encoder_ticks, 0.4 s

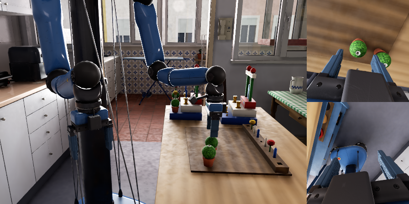R joints 0 8 101 0 -109 0, 480 -216 165, 0 0 -100, 0 -100 0, 94. L joints 8 10 89 0 -100 45, 497 278 117, 0 0 -100, 80 -60 0, 70. Torso joints 830. Base. Camera 1123 -431 495, -80 54 -27, 56 83 0
2048,2140,3198,2048,806,2048,94,2144,2167,3063,2045,914,2556,70,830,0,0,2048

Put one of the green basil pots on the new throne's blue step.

2049,2140,3197,2048,806,2048,94,2144,2167,3056,2047,922,2555,70,830,0,0,2048
